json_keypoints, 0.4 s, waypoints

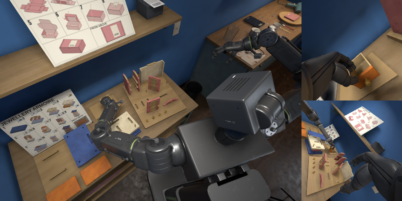R 438 -255 534, 12 18 -98, 55 81 21, 66, tips 12 0 105, 20 79 105, 6 79 105, -8 34 56, -18 33 50. L 619 401 80, 19 8 -98, -90 -38 -21, 20, tips 13 -23 104, 20 -55 106, 5 -55 106, -9 -34 56, -18 -33 50. Base. Camera -21 289 1069, 50 -18 -85, -29 -96 4
{"right": {"points": [424.1, -276.2, 651.2, 414.6, -289.6, 524.9, 461.9, -220.5, 543.0], "thumb": [12.3, 0.3, 105.0], "index": [19.5, 78.6, 105.4], "middle": [5.6, 78.6, 105.5], "ring": [-8.3, 33.6, 55.5], "little": [-18.1, 32.9, 49.9]}, "left": {"points": [595.7, 391.0, 197.1, 600.7, 393.6, 75.6, 636.4, 408.6, 83.8], "thumb": [12.5, -22.9, 104.5], "index": [20.0, -54.8, 105.6], "middle": [5.1, -55.3, 105.5], "ring": [-8.8, -33.6, 55.5], "little": [-18.2, -32.9, 50.4]}, "base": [0.0, 0.0, 0.000]}

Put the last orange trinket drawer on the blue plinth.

{"right": {"points": [424.1, -276.3, 651.2, 414.6, -289.7, 524.8, 461.9, -220.6, 543.0], "index": [19.5, 78.7, 105.4], "middle": [5.5, 78.1, 105.4], "ring": [-8.4, 33.5, 55.5], "little": [-18.0, 32.9, 49.9]}, "left": {"points": [595.1, 390.6, 171.1, 606.8, 396.0, 51.2, 629.1, 405.4, 56.3], "thumb": [12.6, -29.3, 104.5], "index": [20.1, -45.4, 105.8], "middle": [5.1, -45.6, 105.6], "ring": [-8.9, -33.7, 55.5], "little": [-17.9, -32.8, 50.5]}, "base": [-0.1, -0.1, 0.000]}
